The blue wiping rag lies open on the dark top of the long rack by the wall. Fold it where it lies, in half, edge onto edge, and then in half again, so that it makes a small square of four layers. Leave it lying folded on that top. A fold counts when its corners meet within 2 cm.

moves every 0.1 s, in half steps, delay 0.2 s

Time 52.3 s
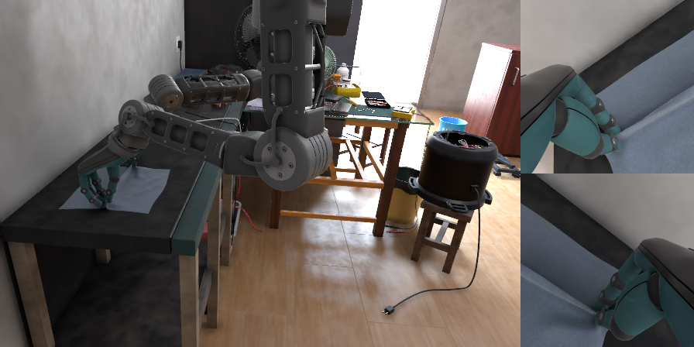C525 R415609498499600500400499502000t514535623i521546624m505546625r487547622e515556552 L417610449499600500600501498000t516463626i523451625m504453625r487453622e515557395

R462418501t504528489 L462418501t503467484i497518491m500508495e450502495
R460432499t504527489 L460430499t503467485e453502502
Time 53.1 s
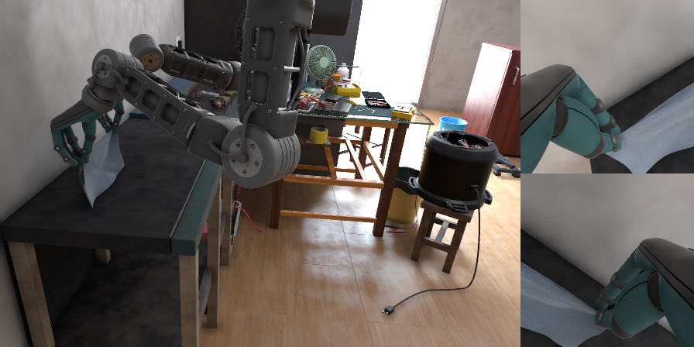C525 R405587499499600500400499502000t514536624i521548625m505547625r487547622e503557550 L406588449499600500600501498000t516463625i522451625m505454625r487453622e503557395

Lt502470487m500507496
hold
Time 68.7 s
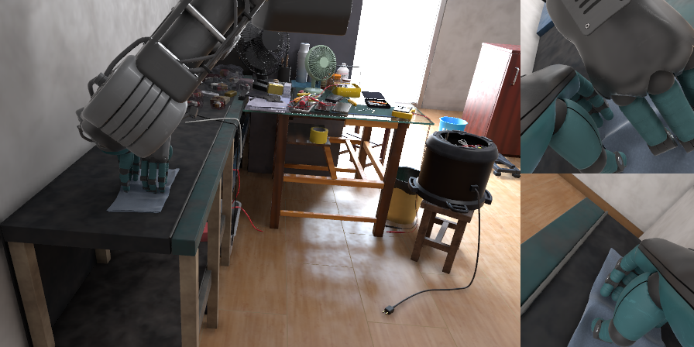C525 R445612471500600500501500400027t515529623i521569624m504573624r487574622e470535576 L425613471500600500501500400040t515480624i521425625m504425625r488426622e462535372

R500508500t499488502 L500510500t500503500i500499500m500499500
R502508502t499492501m500503501 Lt499506501
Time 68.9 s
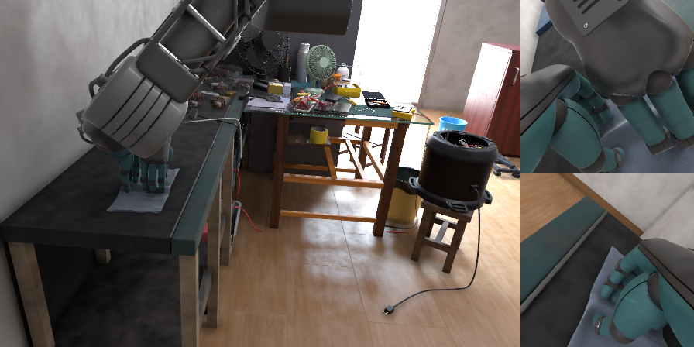C525 R445613471500600500501500400020t516533622i521567624m504570625r487574622e470535575 L425614471500600500501500400034t515477624i521427625m504427625r488426622e462535373

Rt499491501i501504501m500503501 Lt499506502m500499501
Rt499491501 Lt499506502
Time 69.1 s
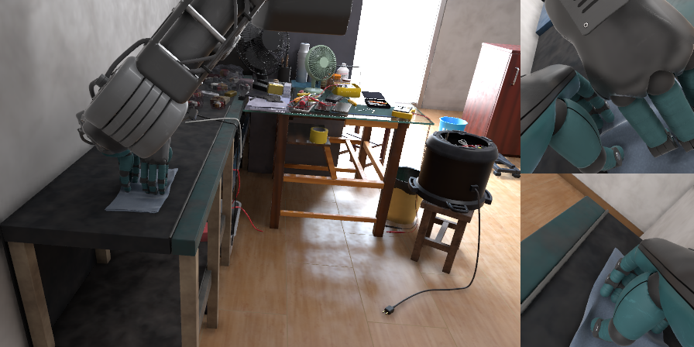C525 R444613471500600500501500400029t516527624i521570625m504571625r487574622e470536575 L425614472500600501501501400032t516475623i521428625m504428624r488426622e462535373

Rt499490501i501505501m500504501 Lt499506501m500499501
Rt499491501 Lt499507501
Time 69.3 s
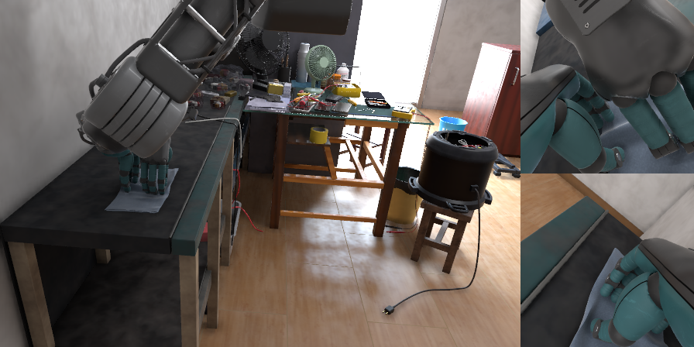C525 R444613471500600500501500400030t516526623i521570625m504571625r487574622e470536575 L424614472500600501501501400034t516476624i521427625m504427625r488426622e462535373

Rt499500501i500498501m500497501r500495500 Lt499498500i500505500m500505500r500506500
Rt500503501i500497501 Lt499497500
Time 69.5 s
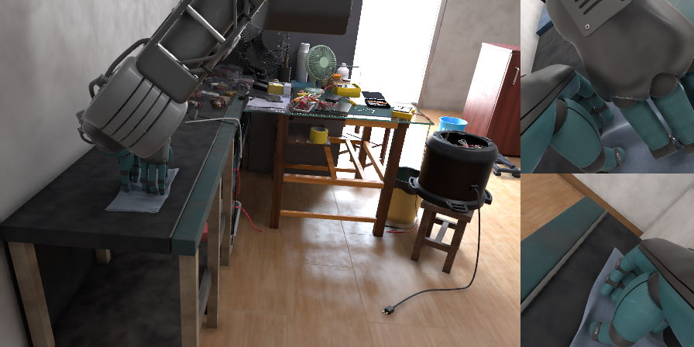C525 R444613471500600500501500400033t516523624i521571625m504572625r487574622e470536575 L424614472500600501501501400035t516477624i521427625m504427625r488426622e462535373

R502510502i500496500m500496500r500495500 L503510494t499496500i500505500m500505500r500506500
Rt500505500i500494500m500495500r500495500 Lt499496500i500505500m500505500r500506500
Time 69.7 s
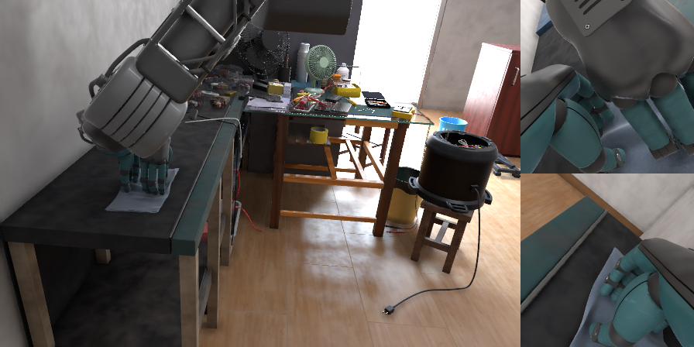C525 R444613471500600500501500400034t515522624i521571625m504572625r487573622e470536575 L424614472500600500501501400035t516477624i521428625m504428625r488427622e462535373

Rt500506500i500494500m500495500r500495500 Li500505500m500505500r500506500
Rt500506500i500495500m500495500r500495500 Lt499496500i500505500m500505500r500506500
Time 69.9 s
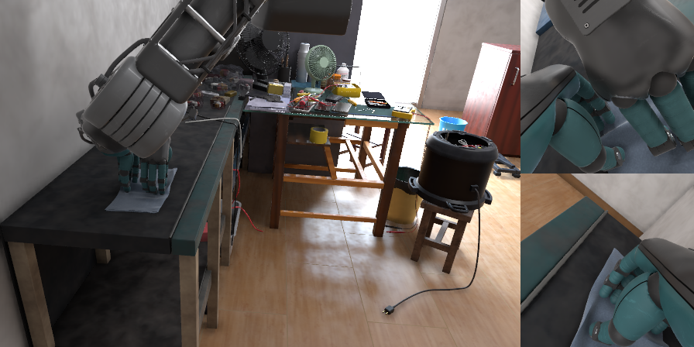C525 R444613471500600500501500400032t515523625i521569626m504569625r487569622e470536575 L424614472500600500501500400030t516476624i521431625m504431625r488431622e462535373

R504508503t500507500i500494500m500495500r500495500 Lt500501500i500506500m500505500r500506500
Rt500507500i500494500m500495500r500495500 Li500506500m500505500r500506500
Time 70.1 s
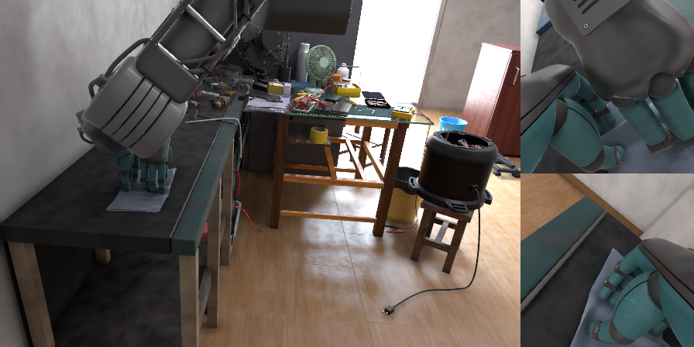C525 R444613471500600500501500400026t515524625i521565626m504566625r487566622e470536575 L424614472500600500501500400025t515475624i521434626m504435625r488436622e462535373

R504510503t500507499i500494500m500495500r500495500 Li500506500m500505500r500506500
Rt500507499i500493500m500495500r500495500 Li500506500m500505500r500506500
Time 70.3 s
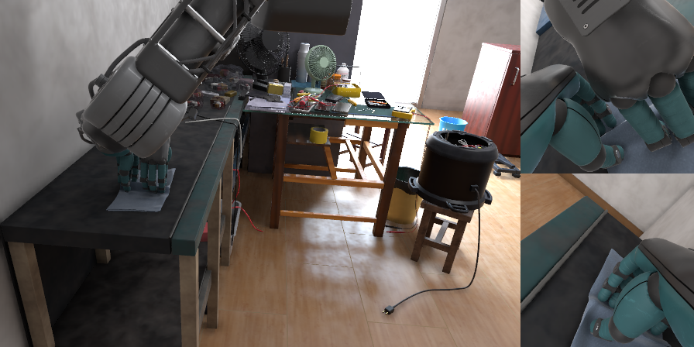C525 R444613471500600500501500400023t515526625i521563626m504564625r487564622e470536575 L424614472500600500501500400023t515474624i521436626m504437625r488438622e462535373

Rt500507500i500493500m500495500r500495500 Li500506500m500505500r500506500
Rt500505500i500493500m500495500r500494500 Li500506500m500505500r500506499
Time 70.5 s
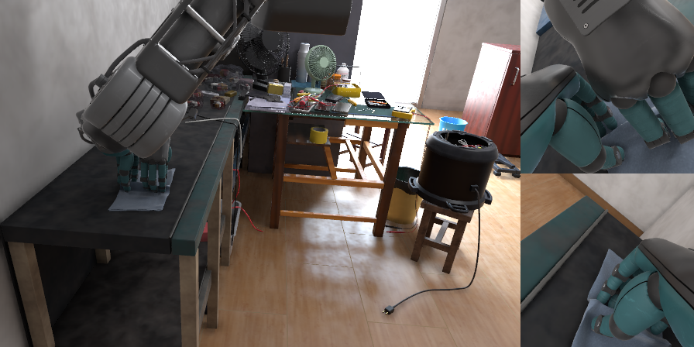C525 R444613471500600500501500400014t515530625i521559626m504560625r487560622e470536575 L424614472500600501501501400020t515475624i521440626m504441625r488443622e462535373

Rt500505500i500493499m500495500r500494500 Li500507499m500505500r500506499
Rt500507499i500493498m500494500r500494500 Li500507499m500505500
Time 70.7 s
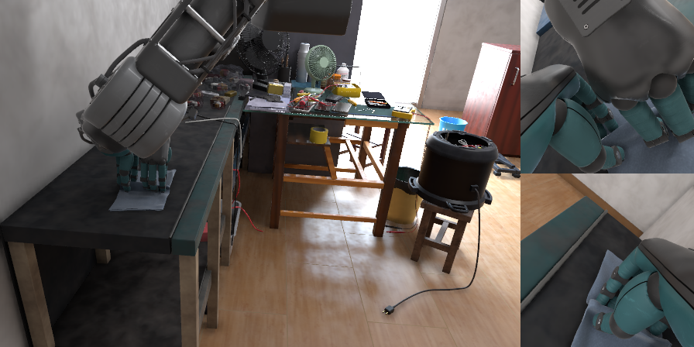C525 R444613471500600500501500400007t515534625i521555626m504557626r487557622e470536575 L424614472500600501501501400016t515475624i521444626m504444625r488447622e462536373

Ri500496499m500494500r500494500 Li500506499m500505500
Rt500503499m500494499 Lm500505500
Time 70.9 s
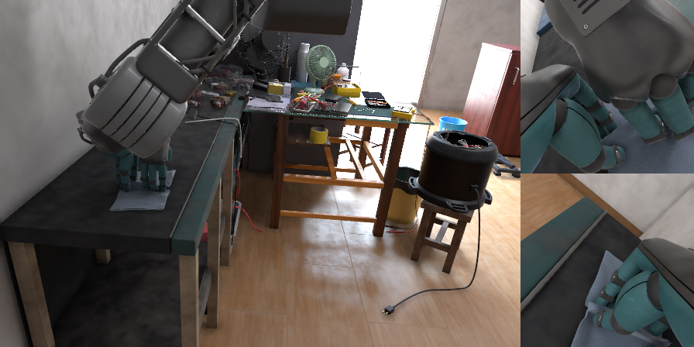C525 R444613471500600500501500400003t515535625i521553626m504554626r487553622e470536575 L424614472500600501501501400013t516475624i521447626m504447625r488450621e462536373

Rt501514496i499491497m500496498 Lt500488498i499505498m500502499
Rt503531487i498481492m501492495 Lt502471491i498514494m501506497
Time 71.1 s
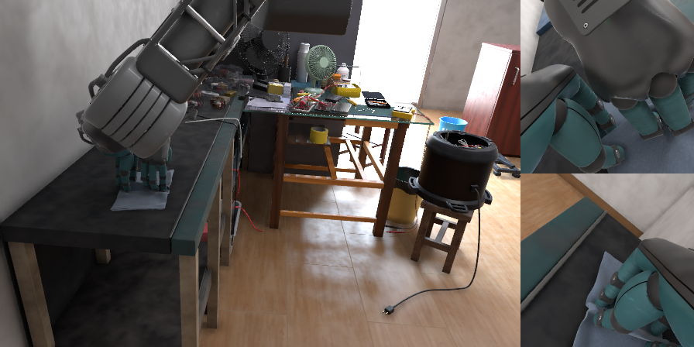C525 R444613471500600500501500400002t515535626i522551626m504552626r487550622e470536575 L424614472500600501501501400009t515474624i521451625m504450625r488452621e462536373

Rt506545475i496473486m501488492 Lt505457481i497522488m501509494
Rt507548471i496471484m501487492 Lt505459479i497524486m501511494
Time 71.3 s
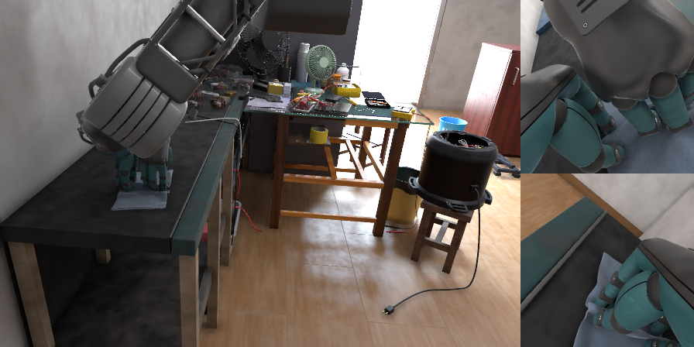C525 R444613471500600500501500400001t515535625i522551626m504550626r487548622e470536575 L424614472500600500501500400005t515473624i521453624m504453625r488453621e462536373

Rt507546472 L502508498t505459478m501511494
R504490501t506542478i497475487m500489494 L503490494t504463482i497522488m501510495
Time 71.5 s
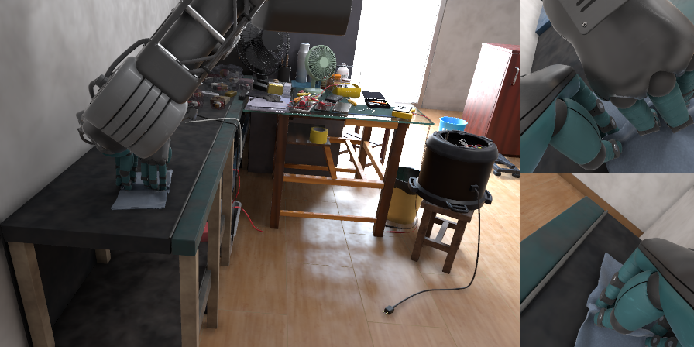C525 R444613471500600500501500400000t514536625i520551626m505550625r487548622e470536575 L424614472500600500501500400000t516468623i522454624m505454624r488453621e462535373

R503464492t505538481i497477489m500490495 L501464490t503466485i497520490m501509496
R501436478t505535483i497479490m499490495 L501436480t503468486i497519490m501507496
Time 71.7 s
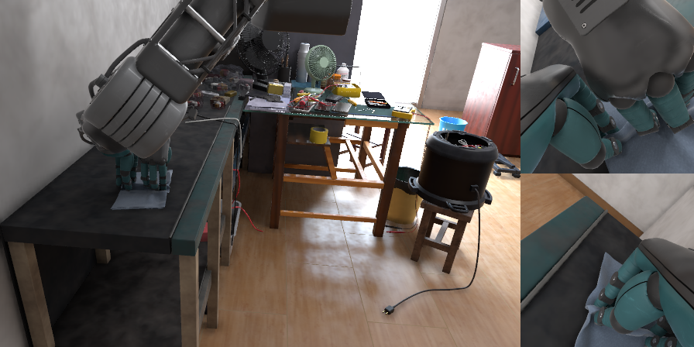C525 R444613471500600500501500400000t515537625i522550626m505550625r487548622e470536575 L425614472500600500501500400000t516467623i521453624m504455624r488453621e462536373

R501416466t504534484i497480490m498490495 L498416469t503470487i498518491m501507496
R498410453t505533485 L498410457t502471488i497517491
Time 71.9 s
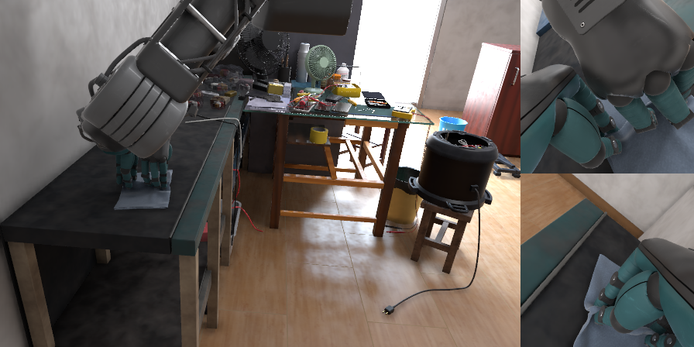C525 R445610471500600500501500400000t515538625i521550626m507551626r487548622e470535576 L425611471500600500501500400000t516466623i521453625m504455624r488453621e462534371

R501414446t505532486i497481491 L501414450t502472489i497517492m498507496
R501430450t504531486 L502430452
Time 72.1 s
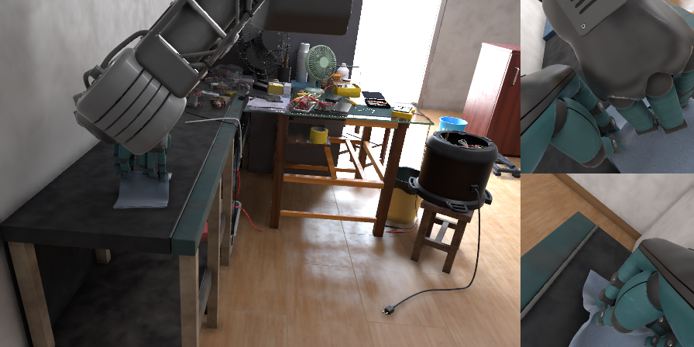C525 R445601467500600500501500400000t514538625i521550626m503550625r487548622e468534575 L425603468500600500501500400000t516466624i521452625m507454625r488453621e462531367

R501448460m501491495 L501448462t501473489i497516492
R499470478t504530487 L501470478
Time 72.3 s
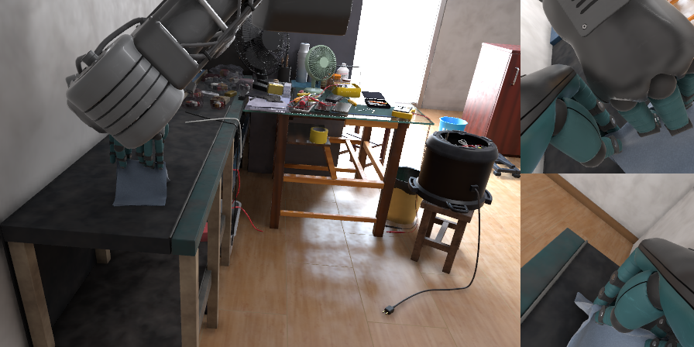C525 R445592462500600500501500400000t514538625i522551626m504551626r487548622e465534572 L425593463500600500501500400000t517466624i522452625m507454625r488453621e463527361

R499488492i496481491
L500498500t502474490
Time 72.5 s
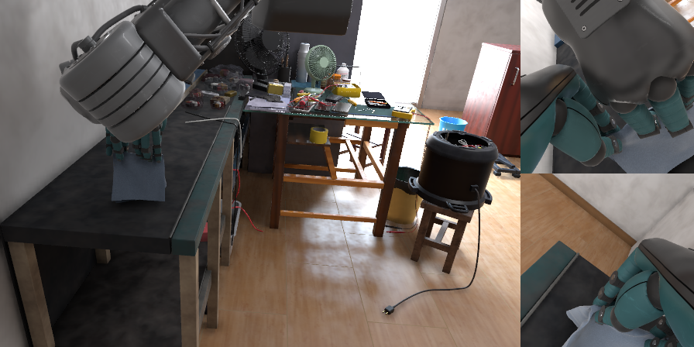C525 R445587458500600500501500400000t514538625i523551626m504551626r487548622e462534569 L425589459500600500501500400000t517466624i522452625m506454625r488453621e464523357

hold
Rt504529487
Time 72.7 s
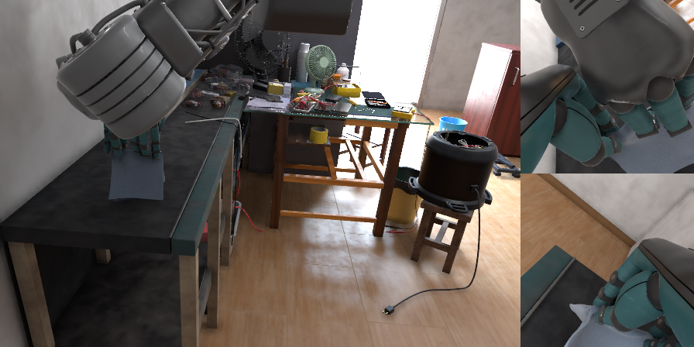C525 R445585456500600500501500400000t515538625i523551626m504551626r487548622e462534568 L425586457500600500501500400000t517466624i522451625m506454625r488453621e464522355

hold
hold
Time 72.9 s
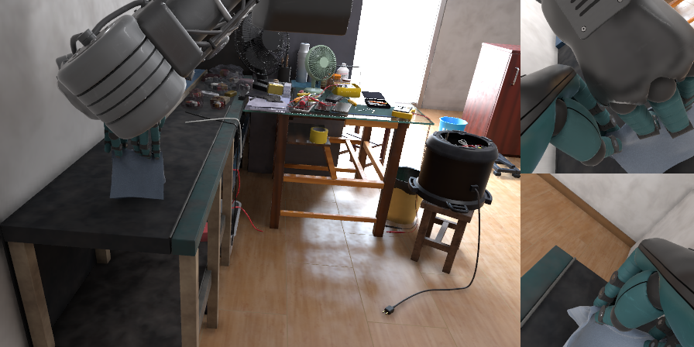C525 R445585456500600500501500400000t514539625i522551626m504551626r487547622e462534568 L425586458500600500501500400000t517466624i522451625m506454625r488453621e464522356

hold
hold
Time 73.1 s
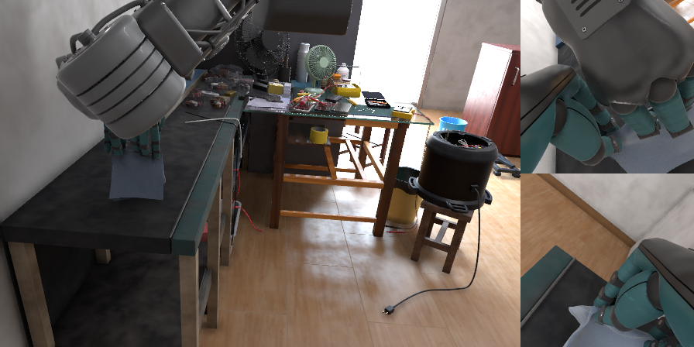C525 R445585456500600500501500400000t514539625i522551626m504551626r487547622e462534568 L425586457500600500501500400000t517466624i522451625m506454625r488453621e464522356

hold
hold
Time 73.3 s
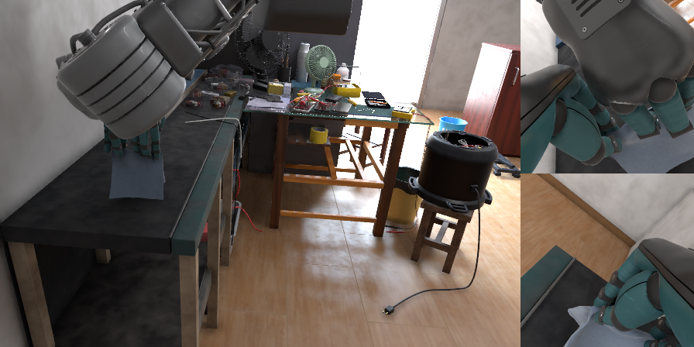C525 R445585456500600500501500400000t514539625i522551626m504551626r487547622e462534568 L425586458500600500501500400000t517465624i522451625m506454625r488453621e464522356

hold
hold
